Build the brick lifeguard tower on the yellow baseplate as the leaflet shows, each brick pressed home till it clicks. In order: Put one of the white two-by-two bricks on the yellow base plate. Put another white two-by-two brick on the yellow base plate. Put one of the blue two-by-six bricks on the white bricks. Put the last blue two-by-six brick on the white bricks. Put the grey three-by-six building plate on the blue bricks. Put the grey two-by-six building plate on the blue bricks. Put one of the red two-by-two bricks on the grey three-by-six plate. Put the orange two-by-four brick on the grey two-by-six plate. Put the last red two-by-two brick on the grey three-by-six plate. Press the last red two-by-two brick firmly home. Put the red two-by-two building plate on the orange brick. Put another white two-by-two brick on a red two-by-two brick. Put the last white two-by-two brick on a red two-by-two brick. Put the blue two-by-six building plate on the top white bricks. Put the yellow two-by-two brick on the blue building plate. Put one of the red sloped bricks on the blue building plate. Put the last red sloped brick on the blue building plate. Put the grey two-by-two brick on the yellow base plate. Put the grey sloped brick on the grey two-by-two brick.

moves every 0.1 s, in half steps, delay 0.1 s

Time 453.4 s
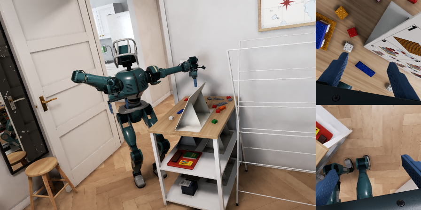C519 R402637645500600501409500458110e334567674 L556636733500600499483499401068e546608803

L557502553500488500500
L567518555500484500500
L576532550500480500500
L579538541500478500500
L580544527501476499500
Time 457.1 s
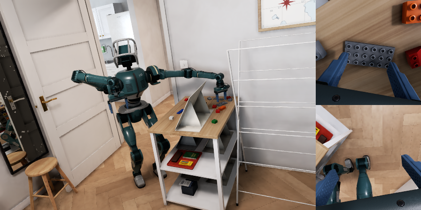C519 R402636645500600500409500458110e334566674 L610683739500600499404500472068e549619783

L500500500500572500500
L500500500500572500500
L500502500501572499500
L500500500501572499500
L500498500500572500500
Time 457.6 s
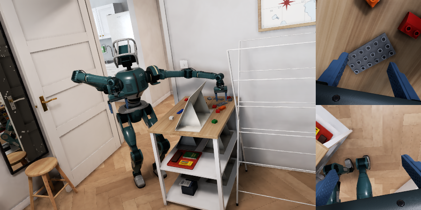C519 R402636645500600501409500458110e334566674 L610683739501600499408501539068e549619783

L500500500499572501500
L500502500500570500500e498492504
L500500500500562500500
L500498500500550500500
L499502501500530500500
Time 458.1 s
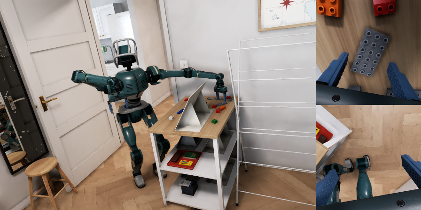C519 R402637645500600501409500458110e334567674 L610683739500600499449501586068e550618783

hold
L500500500
L501498499500500500500
hold
L500500500
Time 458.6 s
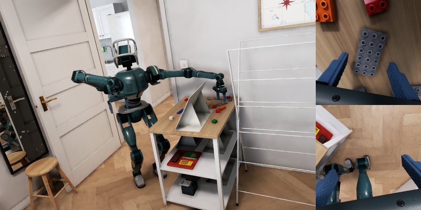C519 R402636645500600501409500458110e334567674 L610683739500600499457501590068e549618783

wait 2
Le497512503
Le496522501
Le496522498
Le496520498
Le496520498
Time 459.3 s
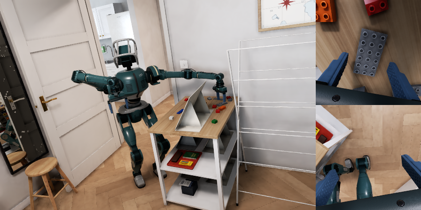C519 R402636645500600500409500458110e334567674 L610683739500600499457501590068e549622783

Le494520497
Le495522494
hold
Le495520494
hold
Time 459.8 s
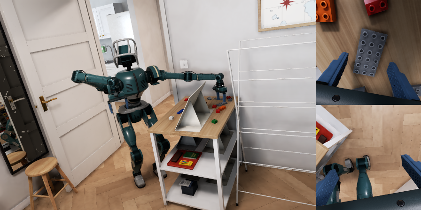C519 R402636645500600500409500458110e334567674 L610683739500600499457501590068e548627782

Le496514496
hold
hold
hold
L500516500
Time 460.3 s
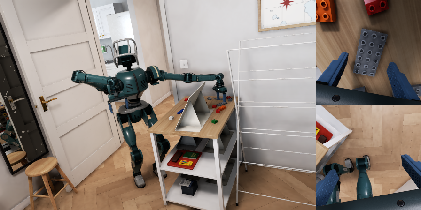C519 R402636645500600501409500458110e334567674 L610683739500600499457501590068e547630781

L500532500
L500536500
L499528501
L500518500
L500510500499500499460
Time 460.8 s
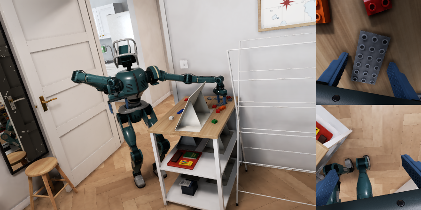C519 R402636645500600501409500458110e334567674 L610690739500600499457501590068e547632780

L500504500500500500460
L500500500500500500460
L499500499500500500460
L500500500500500500460
L500500500500500500490
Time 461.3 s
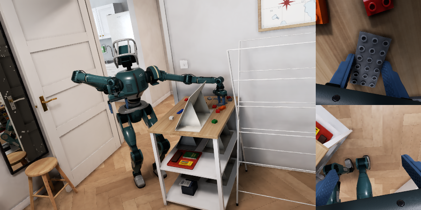C519 R402636645500600501409500458110e334567674 L610691739501600499456502590047e546633780

L500500500500500500490
L500500500500500500490
L500496500
L500472500500496500500
L497446500500488500500
L490430498500470500500
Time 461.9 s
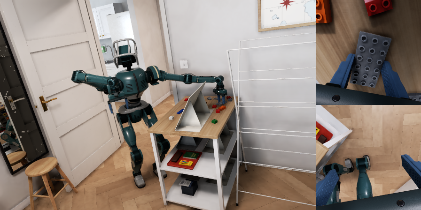C519 R402636645500600501409500458110e334567674 L610687739501600499454502589047e547632781

L480426496500452500500
L468432497500438500500
L456440500501432501500
L452452504500430503500
L449460506499428501500
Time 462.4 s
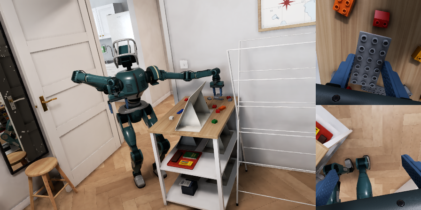C519 R402636645500600501409500458110e334567674 L602668739501600499416501555047e547627789

L447468513499428501500
L448476518500428503500
L452482522500428503500e491442558
L455484525499430501500
L455486525499432501500e482362549
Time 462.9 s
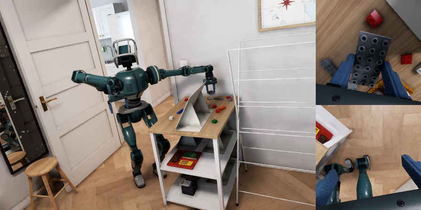C519 R402636645500600501409500458110e334567674 L588661743501600499401501490047e546618803

L456488527499430501500e475372534
L462492535499426501500
L464496538499426501500
L466496540499428501500
L467496538500430503500
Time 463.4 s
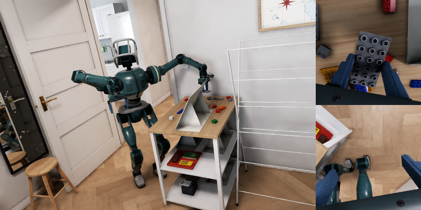C519 R402636645500600501409500458110e334567674 L577659752501600499429500430047e539588813

L469498540501430501500
L469500543500428500500
L470502544500430500500
L470504544500430500500
L470506544500428500500e464456508
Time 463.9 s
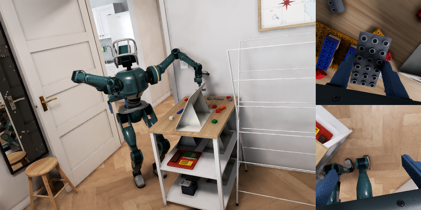C519 R402636645500600501409500458110e334567674 L569659764500600500488500401047e530574819

L468508545500428500500e464456506
L468512548500430500500e466462504
L468516548499430501500e466466501
L467522550499430501500e470470497
L465530548501430501500e479474495
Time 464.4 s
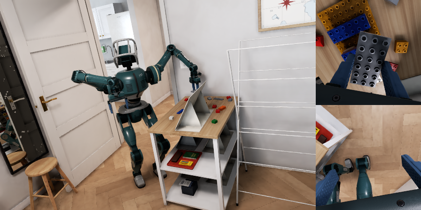C519 R402637645500600501409500458110e334567674 L560663777500600498553499415047e520563821

L466544542501434501500e495482486
L470556533500440500500e511492479
L481556520500454500500
L490546509500468500500
L497526503501484499500
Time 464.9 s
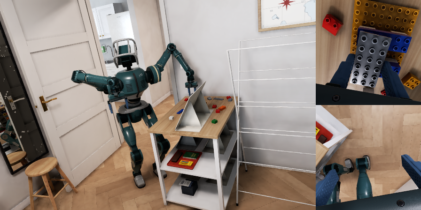C519 R402636645500600500409500458110e334567674 L553676786499600498589500455047e520560817

hold
L500500500500500500500
hold
hold
L500502500
L500504500
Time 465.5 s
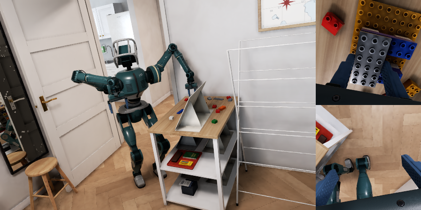C519 R402636645500600501409500458110e334567674 L553678786500600499591500459047e522561815

L500506500
L500506500
hold
L499502499
L501500499
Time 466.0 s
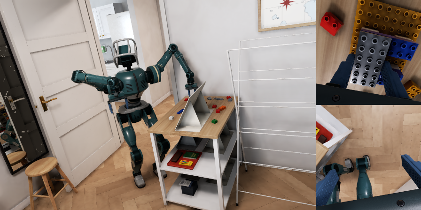C519 R402636645500600501409500458110e334567674 L553679786500600499591500459047e523561814

hold
L501502501
L500502503
L499502501
L497502500
L497504500
L500508500
L500516500
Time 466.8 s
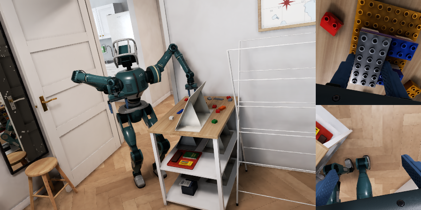C519 R402637645500600501409500458110e334567674 L553679786500600499591499459047e523561814

L500524500
L500532500
L500536500
L500534500
L500528500
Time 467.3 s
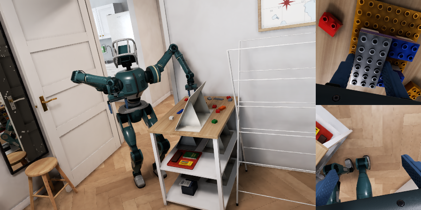C519 R401637645500600501409500458110e334566674 L553681786501600499591499459047e524562814

L500512500
L500502500
L500500500
hold
hold
L500500500499500501512
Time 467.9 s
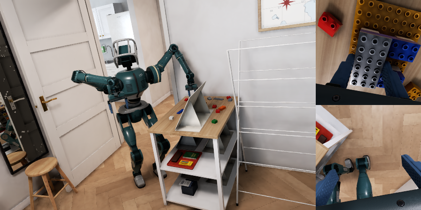C519 R402636645500600501409500458110e334567674 L553681786500600499591499459047e524562814

hold
hold
hold
L500494500
L500472500
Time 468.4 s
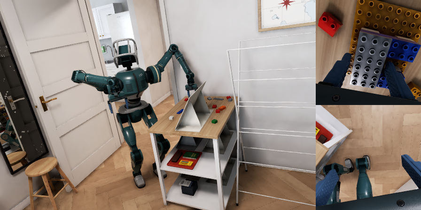C519 R402636645500600500409500458110e334567674 L553681786500600499591499459059e524562814

L502448496500504500493
L521442478500520500500
L543448461500538500500
L559464449501554501500
L567478446501564501500
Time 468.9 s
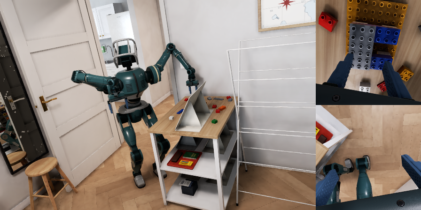C519 R402636645500600501409500458110e334567674 L558669781500600498584499446052e519560818

L569490450500566500500
L568496459499566499500
L568500470499568499500
L569502477500568500500
L570506487501566499500
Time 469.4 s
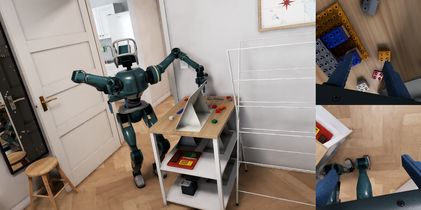C519 R402636645500600501409500458110e334567674 L576665769499600499536499407052e531574817

L571510497501566499500
L573516506499568499500
L573520512499568499500
L574526519501568499500
L574532521501566499500
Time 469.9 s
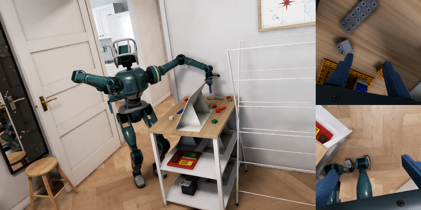C519 R402636645500600501409500458110e334567674 L596668768500600499474499404052e540591814

L566542524500558500500
L553550522499548499500
L535550514500534497500
L518542505501522499500
L508522500501512499500
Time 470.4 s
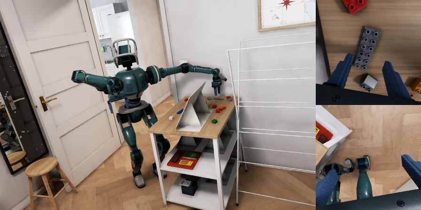C519 R402636645500600501409500458110e334567674 L611680774499600499431499427052e545612807

L503506500
L500498500500500497500
L500500500
hold
hold
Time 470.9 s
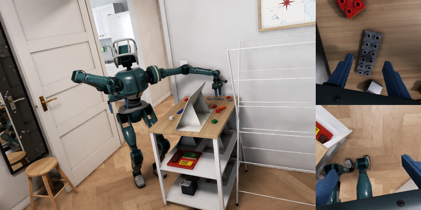C519 R402636645500600501409500458110e334567674 L612683774500600500428500431052e545614806

hold
L499516501
L499532501
L499536501
L501530501
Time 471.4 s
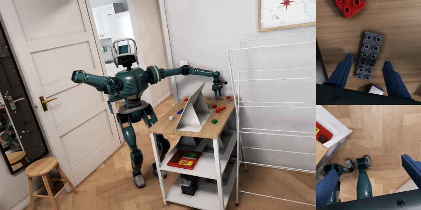C519 R402636645500600501409500458110e334567674 L612687774500600499428500431052e545615805

L500520500
L500510500500500500460
L499504501500500500460
L500500500500500500460
L500500500500500500461
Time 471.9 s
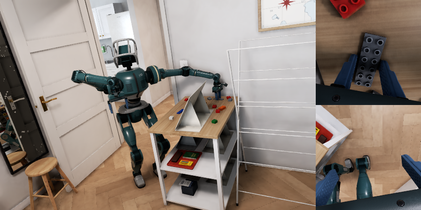C519 R402636645500600501409500458110e334567674 L612691774500600499428500431035e545618805

L500500500
hold
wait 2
L500494500
L499470499500504500500
L494444497500512500500
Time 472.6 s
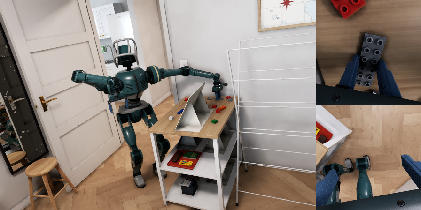C519 R402636645500600501409500458110e334567674 L612690774500600499427500431031e545618805

L482424489500524500500
L467416479500534500500
L450420470500544500500
L435430465501552501500
L421446467500556503500
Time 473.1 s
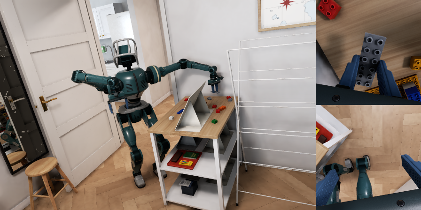C519 R402636645500600501409500458110e334567674 L603669769501600500410501457031e543600811

L410462476499556501500
L404478499499558501500
L403496524500558503500
L410516544500554503500
L426532555499550501500
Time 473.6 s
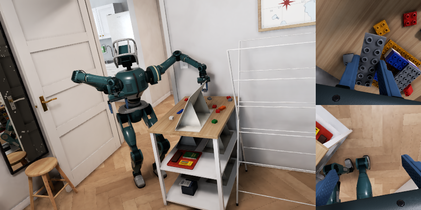C519 R402637645500600501409500458110e334567674 L578663769501600500400501509031e532580819

L441546551499542501500
L459552541500532500500
L475552526500522500500
L488544514501514501500
L497524503
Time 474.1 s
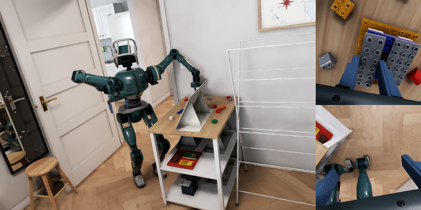C519 R402636645500600501409500458110e334567674 L566676780501600499408501539031e525575825

L500508500500502500500
hold
hold
L500502500
L500506500500500497500
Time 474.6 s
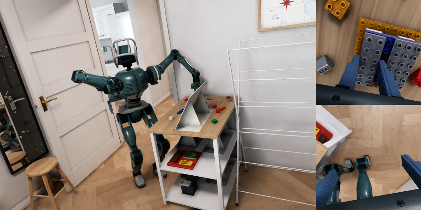C519 R402636645500600501409500458110e334567674 L566678780501600499409501541031e526577825

L501506501
L500504503
hold
L500502500
hold
L499502499
hold
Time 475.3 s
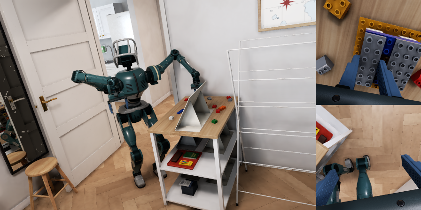C519 R402636645500600501409500458110e334567674 L566679781502600499409502541031e526577825

L500502497
hold
L503502500
hold
L500506503
L499514501
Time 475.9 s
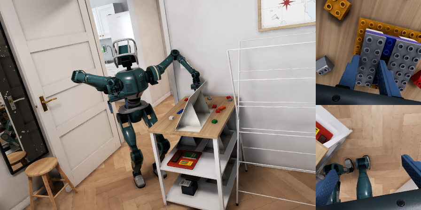C519 R402636645500600501409500458110e334567674 L566679780502600499409502541031e527577825

L499522501
L499528501
L499532501
L499528501
L499526501
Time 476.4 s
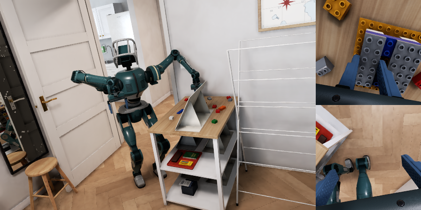C519 R401637645500600501409500458110e334566674 L566680780503600499409503541031e527578824

L499514501
L499504501
L499502501
hold
hold
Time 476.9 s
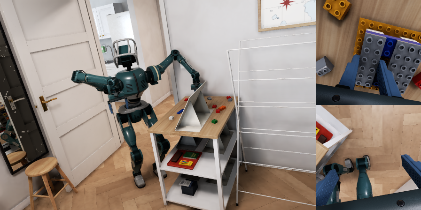C519 R402637645500600501409500458110e334567674 L566680780503600499409503541031e527577825

hold
L499500501500500503510
L499500501500500503508
hold
hold
L503488494
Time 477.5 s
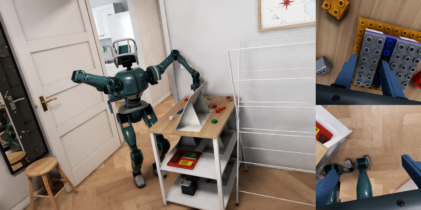C519 R402636645500600500409500458110e334567674 L566680781501600499409502541039e527577825

L506464489501502499500
L517452471502510496504
L532458440500518494500
L543472420500526494500
L550482413502532493500
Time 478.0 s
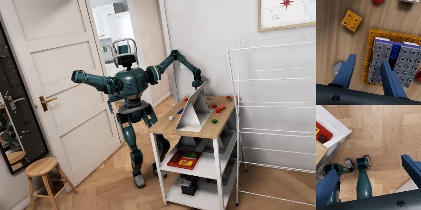C519 R402636645500600500409500458110e334567674 L571671771505600499413504550043e528578824

L557486415502534490500
L564490419503536489500
L577494430505540487500
L587500447506542486500
L595504470506544486500
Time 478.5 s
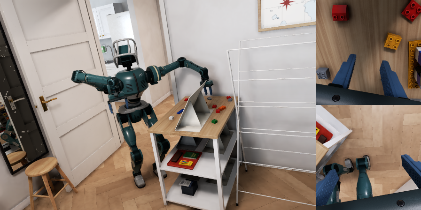C519 R402636645500600500409500458110e334567674 L589667750514599499437509577043e541596814

L601508497506544486500
L601510521509542486500
L596514539509540486500
L590518553510538488500
L587520559510536488500
